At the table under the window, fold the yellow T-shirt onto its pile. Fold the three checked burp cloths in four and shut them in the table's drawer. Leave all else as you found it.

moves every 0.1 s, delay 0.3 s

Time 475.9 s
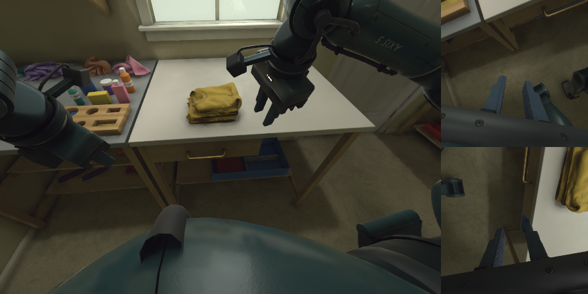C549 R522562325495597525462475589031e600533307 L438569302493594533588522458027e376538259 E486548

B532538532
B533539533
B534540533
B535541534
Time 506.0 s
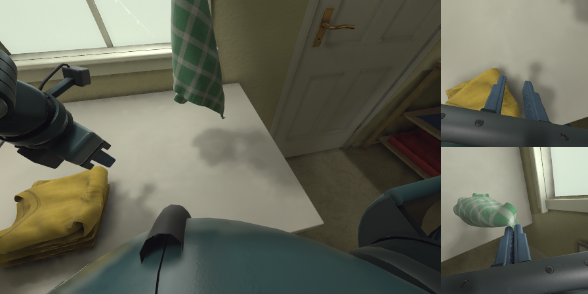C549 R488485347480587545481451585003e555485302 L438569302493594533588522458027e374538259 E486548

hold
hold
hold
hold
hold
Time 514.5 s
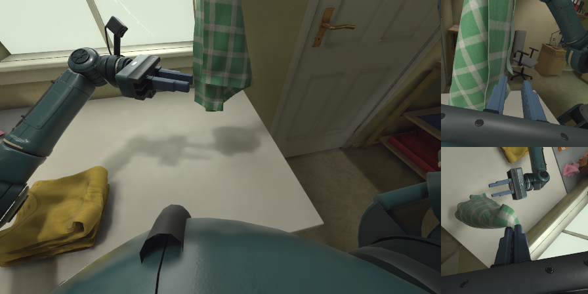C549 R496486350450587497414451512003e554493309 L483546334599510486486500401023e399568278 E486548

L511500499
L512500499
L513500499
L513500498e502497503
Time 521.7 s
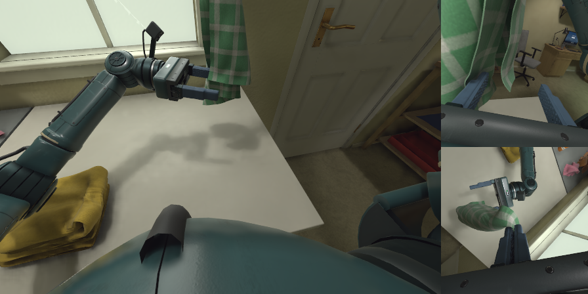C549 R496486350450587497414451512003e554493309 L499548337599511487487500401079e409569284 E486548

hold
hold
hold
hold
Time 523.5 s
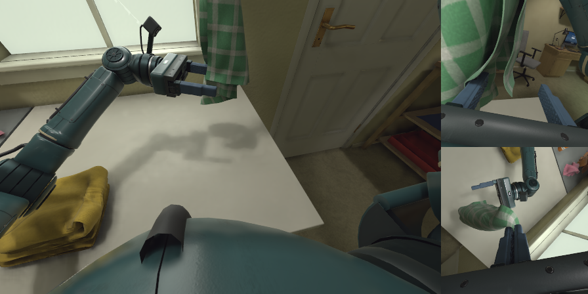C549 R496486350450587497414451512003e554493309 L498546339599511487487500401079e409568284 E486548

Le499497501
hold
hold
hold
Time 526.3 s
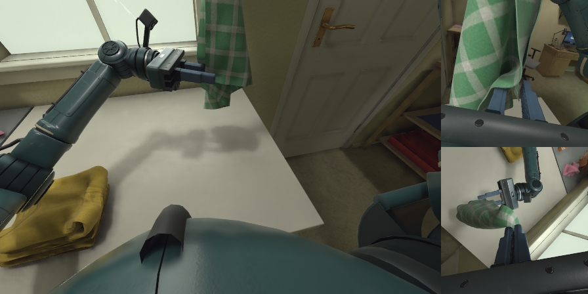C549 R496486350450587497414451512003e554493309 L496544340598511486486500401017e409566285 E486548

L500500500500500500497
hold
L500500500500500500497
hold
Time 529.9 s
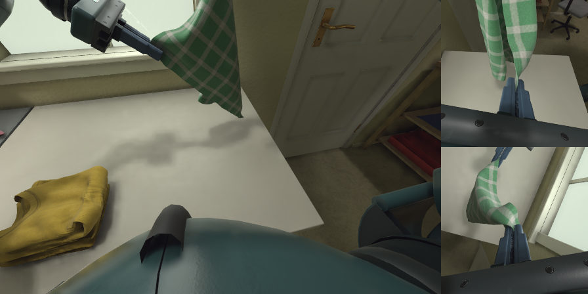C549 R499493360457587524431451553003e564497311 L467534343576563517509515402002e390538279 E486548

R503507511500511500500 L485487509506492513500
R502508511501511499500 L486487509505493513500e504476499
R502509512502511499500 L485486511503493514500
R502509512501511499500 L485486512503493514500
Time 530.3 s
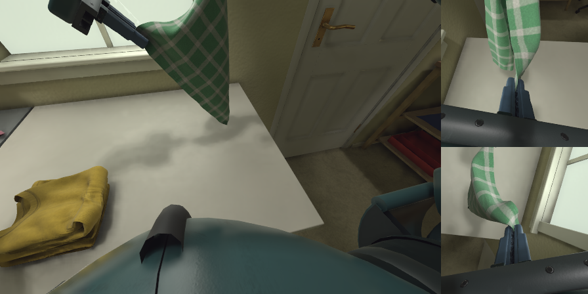C549 R500496366462587532442450565003e565498311 L459528346559574532517527405002e390528278 E486548

R502509512501512500500 L485486513503494514500
R501509512501512500500 L484486514503494514500
R501509512502511499500 L484484514503493514500
R501509513502511499500 L485484515503493514500
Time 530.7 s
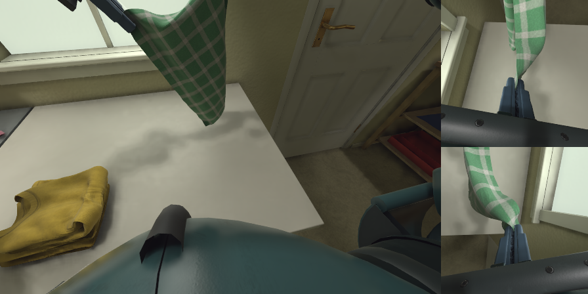C549 R501499370468586538451450571003e565499312 L454523350542581540520535408002e393520278 E486548

R501510513501512499500 L485483516503494514500
R501511514501512499500 L485483517503494514500
R500511514502511499500 L485483518503493514500
R500510512502510500500 L487484517502494513500
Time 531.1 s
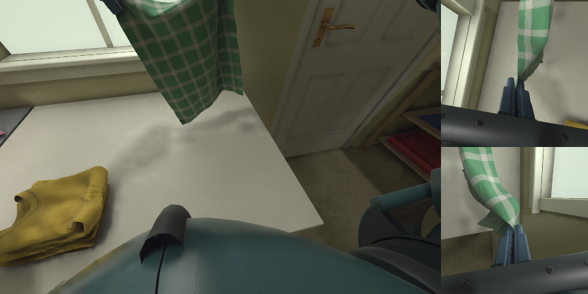C549 R501503375476586545463449577003e564499312 L447517356521586546521542412002e399511280 E486548

R501509510501509500500 L489485515502495511500
R501507508500507500500 L492488511502496509500
R500504506500505500500 L494492508502497506500
R499502503 L497495505501498503500
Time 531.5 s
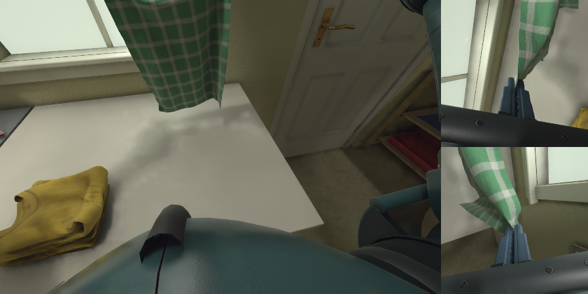C549 R501508381484585550476447582003e561500313 L441510364500587550519549415002e409503282 E486548

hold
R500500500
hold
hold
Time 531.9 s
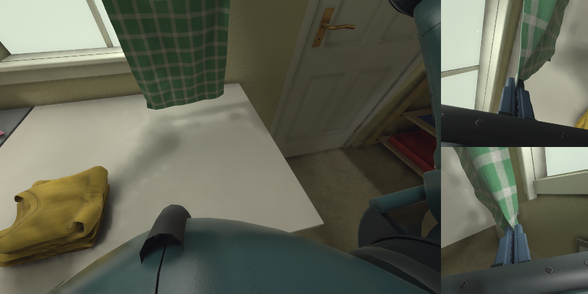C549 R502510384488585551482447583003e559501314 L438506367489585551519552417002e416500283 E486548

hold
hold
hold
hold
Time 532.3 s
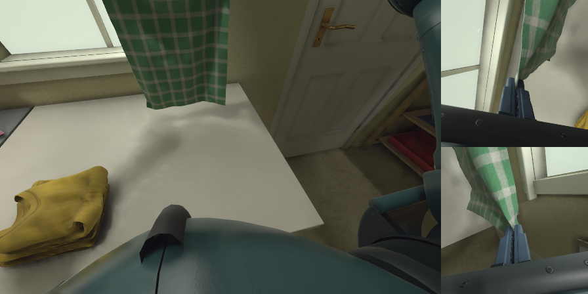C549 R501510384488585551482447583003e559501314 L438506367489585551519552417002e416500283 E486548

hold
hold
hold
hold
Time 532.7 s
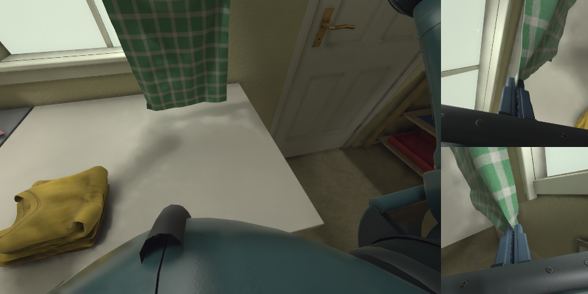C549 R502510384488585551482447583003e559501314 L439506367489585551519552417002e416500283 E486548

hold
hold
hold
hold
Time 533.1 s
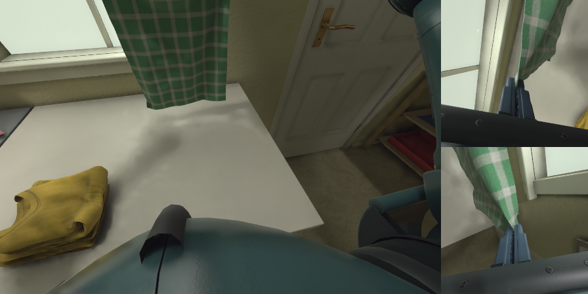C549 R502510384488585551482447583003e559501314 L439506367489585551519552417002e416500283 E486548

hold
hold
hold
hold
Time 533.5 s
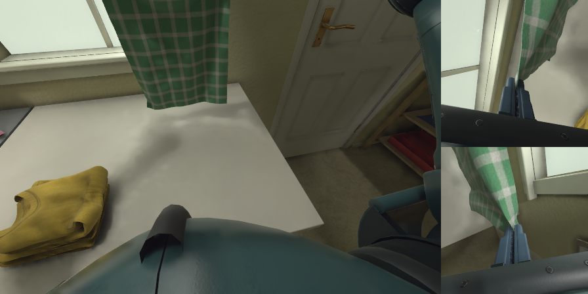C549 R502510384488585551482447583003e559501314 L439506367489585551519552417002e416500283 E486548

hold
hold
hold
hold
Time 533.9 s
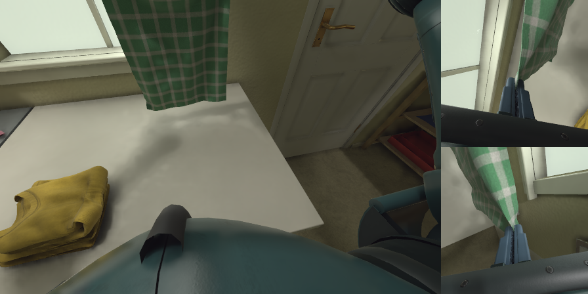C549 R502510384488585551482447583003e559501314 L439506367489585551519552417002e416500283 E486548

hold
hold
hold
hold
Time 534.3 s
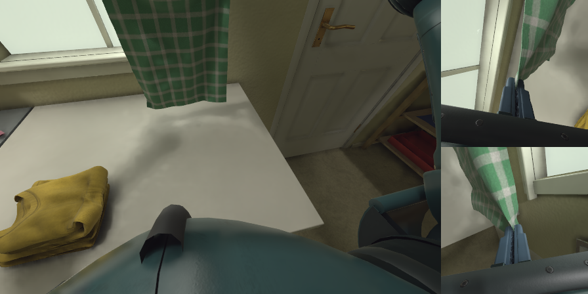C549 R502510384488585551482447583003e559501314 L439506367489585551519552417002e416500283 E486548

hold
hold
hold
hold
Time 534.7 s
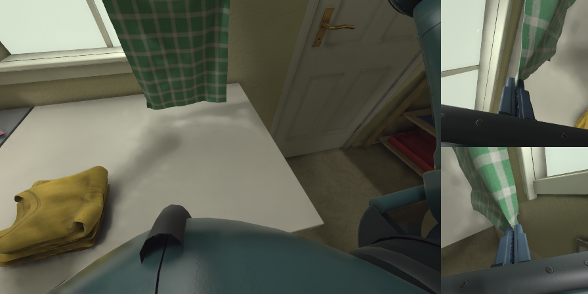C549 R502510384488585551482447583003e559501314 L439506367489585551519552417002e416500283 E486548

hold
R500507504 L499508503
R500516507 L498517506501501500500
R500525509500501499500 L497525508
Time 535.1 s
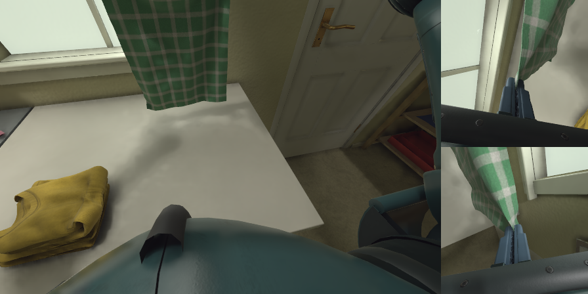C549 R502510384488585551482447583003e559501314 L439506367489585551519552417002e416500283 E486548

R500529508 L497529506e486512501
R500529505501500500500 L498530503
R501528501e513510503 L499528500500500501500
R503527494499500500500 L502526495
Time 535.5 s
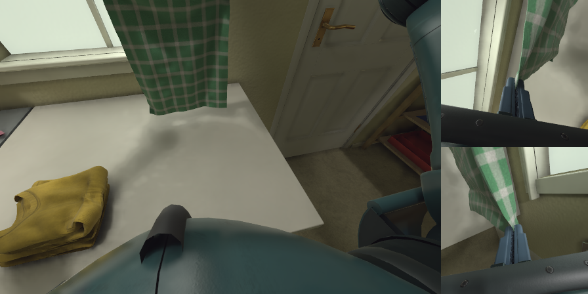C549 R502519387489585551482447583003e561505316 L438515370489585552518553417002e412505284 E486548

R503525487 L503526488499500500500
R504524480498500500500 L504524480498500499500
R506523475498500500500 L505523475
R507522473497500499500 L506521473498500499500
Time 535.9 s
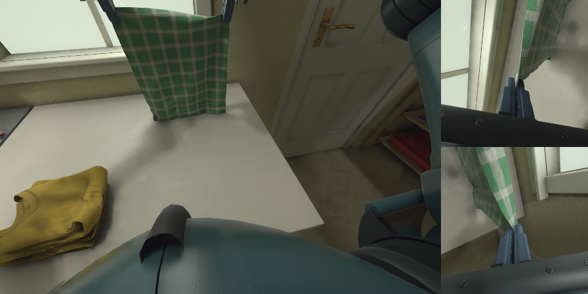C549 R502529386489585551482447583003e565508316 L438525369489585552517553417002e407509283 E486548

R506520473497500499500 L506520473497500499500
R505519474496500499500 L506519474496500499500e487504492
R506519474495500499500 L506519474495500499500
R506518473495500499500 L506518473495500499500
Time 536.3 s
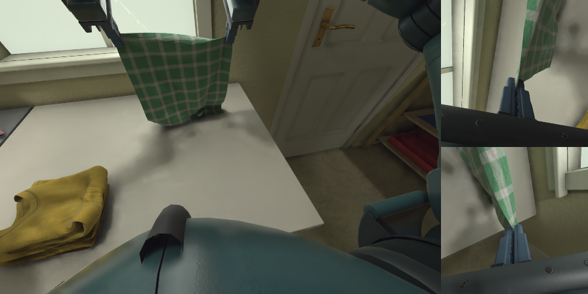C549 R504539375490586549482450584003e574512316 L440535359490586550518551416002e398514280 E486548

R506518472495501499500 L506518473495500499500
R506516472495501499500 L506516472495500499500
R506516472495500499500 L506515472495500499500
R507515471495500499500 L507515471495500499500
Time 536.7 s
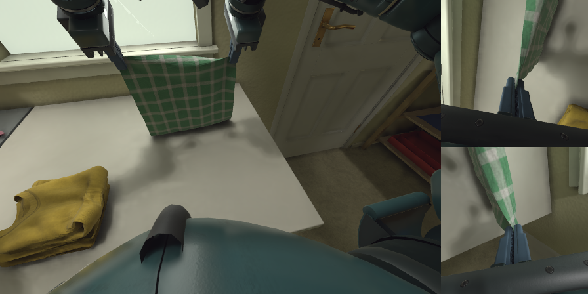C549 R507547364491589544481455587003e580514314 L442543347491589544519545413002e393516277 E486548

R507515470494500499500 L507515471495500499500
R506514470494500499500 L507515470495500499500
R506514471495500499500 L506514471495500499500e493502494
R506513471495500499500 L506513471494500499500e494500494
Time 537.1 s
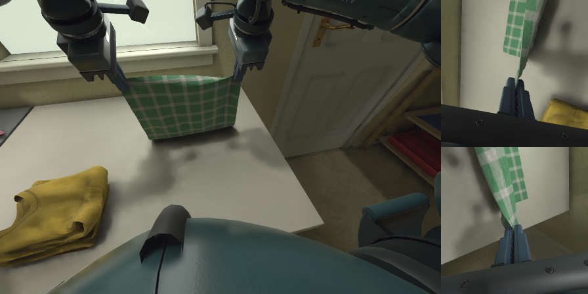C549 R510553352492592538481461590003e585517313 L445550335492592538519539410002e389519275 E486548

R507513470494500499500 L507513471494500499500
R507513470494500498500e507500496 L507513470494500498500
R507512470493500498500 L507512470493500498500
R506511470493500499500 L506511470493500498500
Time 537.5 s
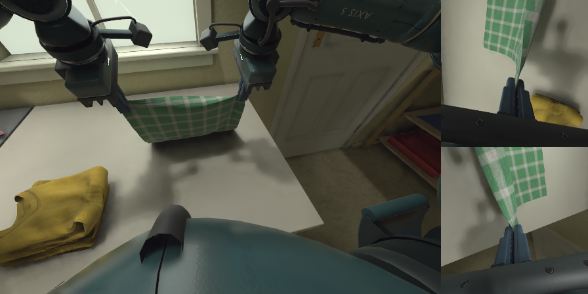C549 R512559340493595531480468593003e589519312 L447556323493595531520532407002e386520273 E486548

R507512470493500499500 L507511470493500499500
R507512469493500498500 L507512469493500499500
R507511469493500498500 L507511469493500499500
R506510469493500499500 L507510469493500498500
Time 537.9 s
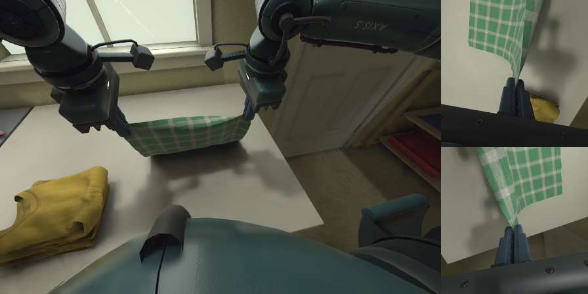C549 R515564327495597522480478595003e592519310 L450561310495597523521523405002e384522271 E486548

R507510469493500499500 L507510469493501498500
R507509469493500498500 L507510469493501498500
R507509469493500498500e502499498 L507509469493500499500e499500499
R506508471494500499500 L506508471494500499500
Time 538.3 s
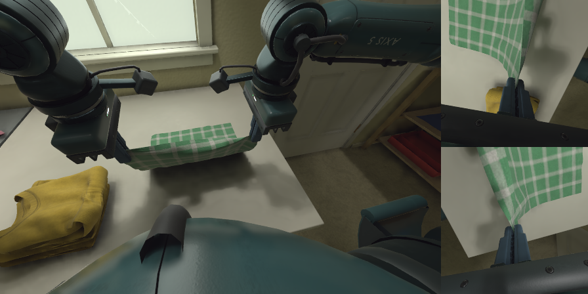C549 R518569314497599513479487597003e594521309 L453565297497599513521514403002e383524270 E486548

R506506475495500499500 L506506475494500499500
R504504481496500499500 L504504481495500499500
R503503488497500499500 L503503487497500499500
R501502493 L501502493
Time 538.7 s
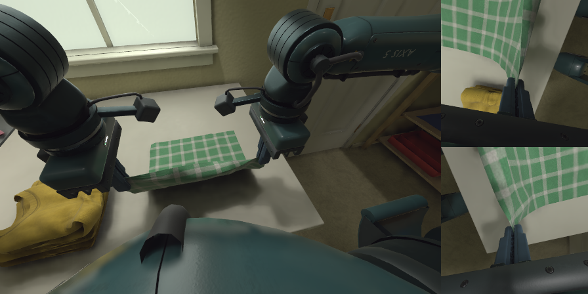C549 R520573301499600504479496598003e596521308 L456569284499600505520505402002e383525270 E486548

R500500498499500500500
R500500500
hold
hold
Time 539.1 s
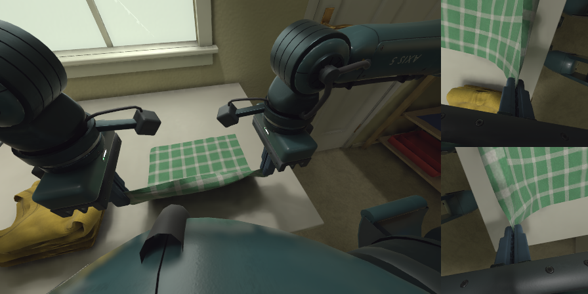C549 R521574296500600501479500598003e596522308 L457570279500600501520501402002e383525270 E486548

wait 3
R499500504 L499500505498500500500
R497500509 L498499510497500499500
R495500514501500500500 L496499516496500499500
R495501517 L495499520496499499500
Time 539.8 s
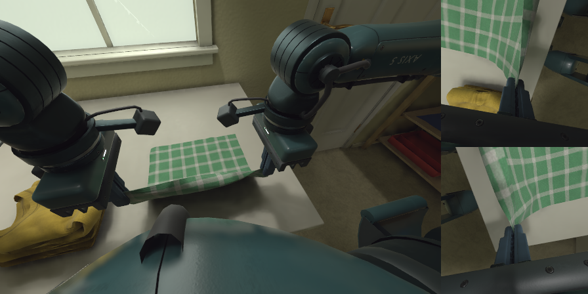C549 R521574296500600500479500598003e596522308 L457570279500600501520501402002e383525270 E486548

R495501518501500500500 L494500521496499499500
R495501518501500501500 L494500521496500499500
R494501517 L494500521496500499500
R495502517502500500500 L495500520496500499500
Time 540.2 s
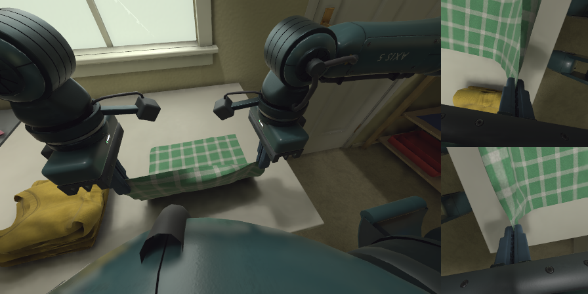C549 R520574302500600501479499598003e595523309 L455570286501600496521495402002e383527270 E486548

R495502517 L495500520495500499500
R495502517502500501500e495499502 L495500520495500499500
R495503517502500501500e496500502 L495502519495500499500
R496504516502500501500e497499501 L494504518495500499500
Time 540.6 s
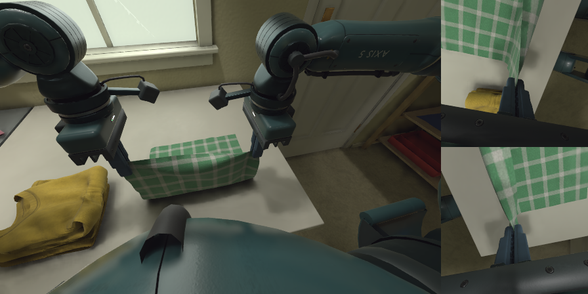C549 R518574309500600503479497598003e593524310 L453570294503599489521489403002e383529272 E486548

R495506515502500501500e497502502 L494507518494500499500
R495507516503500501500 L494508519494500499500
R496508516503500500500 L494510518494500499500e507502507
R496509515503500500500 L495512518494500499500e506499506
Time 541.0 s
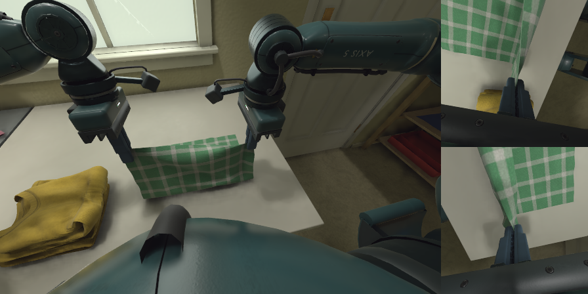C549 R516576316499600505479495598003e592524311 L451570303504598482521481404002e385531274 E486548

R496510515503500501500 L495513518494499499500e508496507
R496511515503500501500 L494513517495500499500e508499507
R496511515502500501500 L494513517495500498500
R496509515503500501500 L495513517494500498500
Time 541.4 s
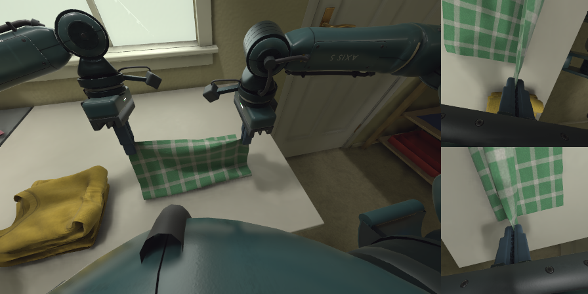C549 R514579323499600509479491597003e590526313 L448575311506596472520472406002e389532277 E486548

R496510515503500501500 L495513517495500499500
R496511516504500500500 L496513517496500499500
R495511516504500500500 L495513517496500499500
R495511517504500501500 L495514517496500500500
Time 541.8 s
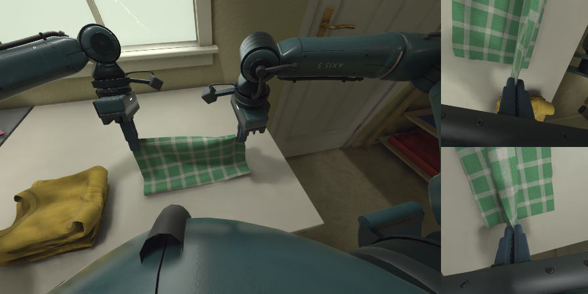C549 R512583329497599513479487597003e589528314 L446580318508593464520463409002e393534281 E486548

R496511517503500501500 L496515517496500500500
R496512517503500501500 L496515517496500499500
R496513514504500501500 L496516515496500499500
R497514512504500501500 L496517513497500499500
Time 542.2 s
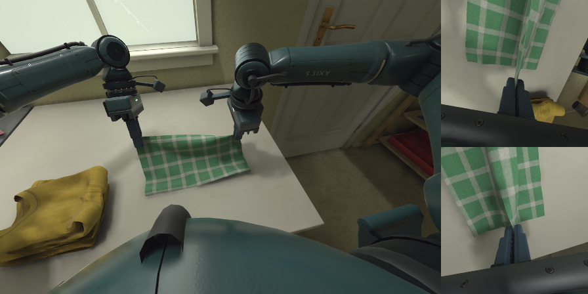C549 R510588336497598518479482596003e587530315 L444586325509590458519457412002e398537285 E486548

R498514508504500501500 L497518510497500499500
R499516505 L497518508496500499500
R500517502 L499517505496500500500
R500516500501500500500 L499516503497500500500
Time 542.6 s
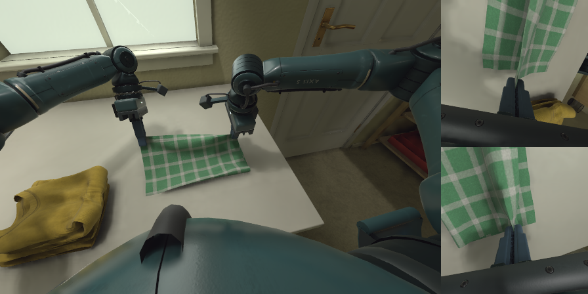C549 R509593343495597523480477595003e585533316 L443592332510588453519452414002e406541289 E486548

R500513499 L499513502
R500509499 L499510501499500500500
hold
L500502500
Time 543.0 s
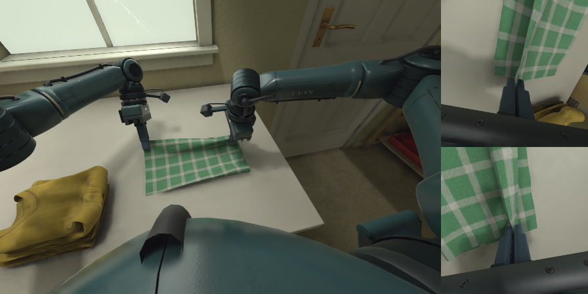C549 R508600344495597525480474594003e585536316 L442600334511585449518447417002e412546292 E486548

R500500500
hold
hold
R500501500497500500500
R500502500494500499500
